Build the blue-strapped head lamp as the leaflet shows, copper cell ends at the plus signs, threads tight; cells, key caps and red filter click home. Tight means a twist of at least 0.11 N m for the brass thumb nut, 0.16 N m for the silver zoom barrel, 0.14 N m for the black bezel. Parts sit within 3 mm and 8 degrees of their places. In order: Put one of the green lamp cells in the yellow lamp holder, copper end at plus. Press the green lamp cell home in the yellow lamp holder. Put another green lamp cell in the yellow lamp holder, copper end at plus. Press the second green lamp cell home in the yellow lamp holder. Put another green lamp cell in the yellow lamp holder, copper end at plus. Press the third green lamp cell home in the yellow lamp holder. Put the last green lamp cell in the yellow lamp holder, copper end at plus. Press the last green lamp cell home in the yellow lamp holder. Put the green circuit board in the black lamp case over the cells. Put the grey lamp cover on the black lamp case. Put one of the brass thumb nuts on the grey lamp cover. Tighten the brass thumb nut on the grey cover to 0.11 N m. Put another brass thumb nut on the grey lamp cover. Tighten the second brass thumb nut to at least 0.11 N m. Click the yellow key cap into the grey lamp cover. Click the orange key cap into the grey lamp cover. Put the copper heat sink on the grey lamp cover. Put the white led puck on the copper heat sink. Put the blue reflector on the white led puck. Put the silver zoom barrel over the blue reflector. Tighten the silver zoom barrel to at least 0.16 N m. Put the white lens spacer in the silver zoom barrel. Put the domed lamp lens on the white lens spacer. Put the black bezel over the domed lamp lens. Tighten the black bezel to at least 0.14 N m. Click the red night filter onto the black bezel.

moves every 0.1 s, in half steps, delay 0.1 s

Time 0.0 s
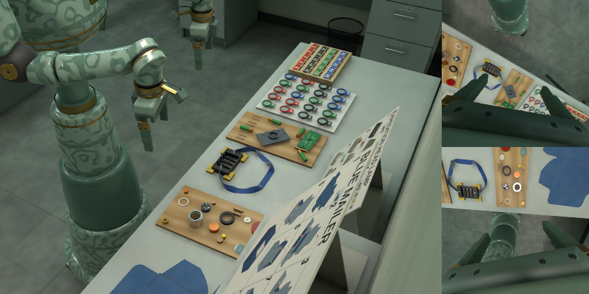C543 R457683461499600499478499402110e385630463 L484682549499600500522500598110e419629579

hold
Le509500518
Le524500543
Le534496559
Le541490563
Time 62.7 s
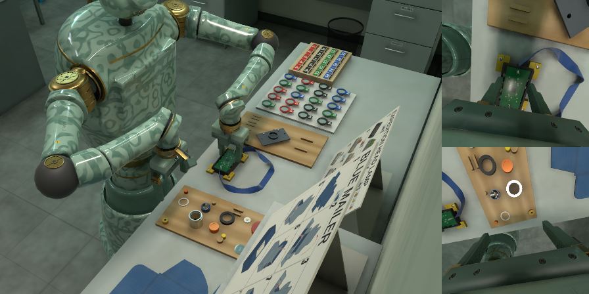C543 R463732462499600500451500413110e411669413 L504756515499600501587501450055e534687579

hold
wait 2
L497484501
L501468503500502500500
L520462515500512500500
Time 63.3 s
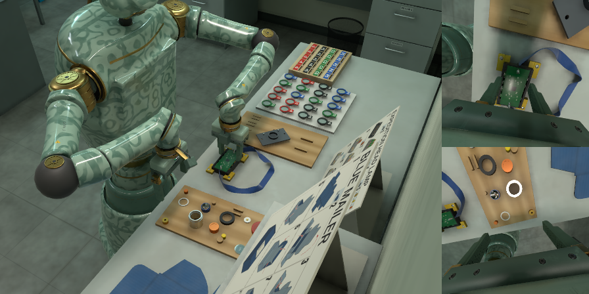C543 R463732462499600500451500413110e411669413 L504753516499600501586501450055e534685580

L543462530500524500500
L567470546500536500500
L583480556500546500519
L591490562500550500500
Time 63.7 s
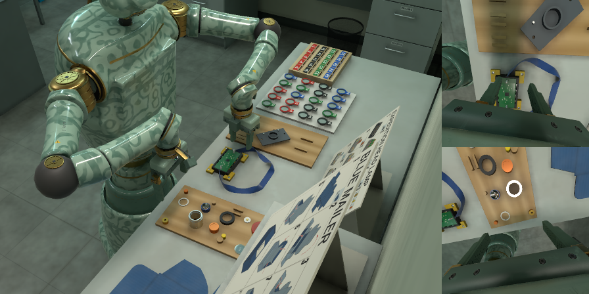C543 R463732462499600500451500413110e411669413 L517746525499600500570501429069e536681594

L591496562500550500500
L588506559502548501500
L579512554501544498500
L557520539501532498500
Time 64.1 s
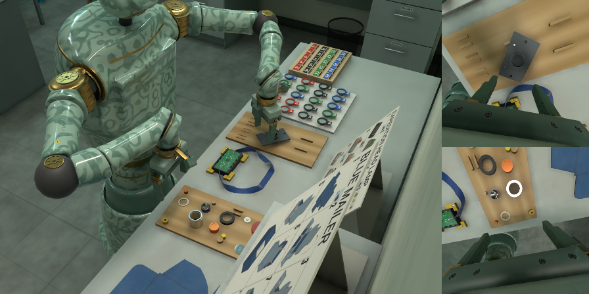C543 R463732462499600500451500413110e411669413 L537747537499600500541501409074e535684609

L533522523501520498500
L516514509501510498500
hold
hold
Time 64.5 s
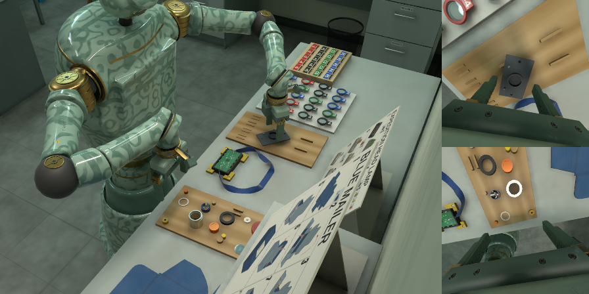C543 R463732462499600500451500413110e411669413 L542750541499600501532501405074e534686611

hold
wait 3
L497516501
L497532501
L498530499
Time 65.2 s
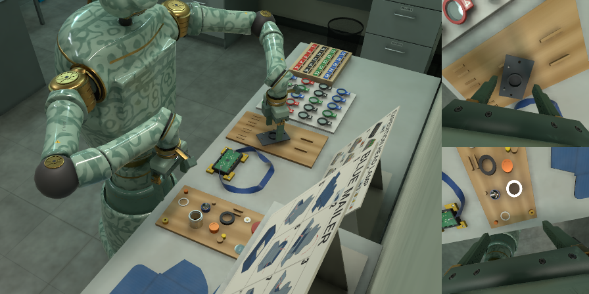C543 R463732462499600500451500413110e411669413 L541753541499600501532501405074e534688611

L498520499
hold
L500502500
hold
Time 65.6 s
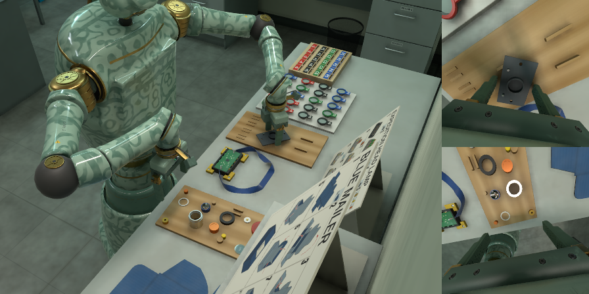C543 R463732462499600500451499413110e411669413 L541757541499600501532501405074e533689611

L500500500500500500477
hold
hold
hold
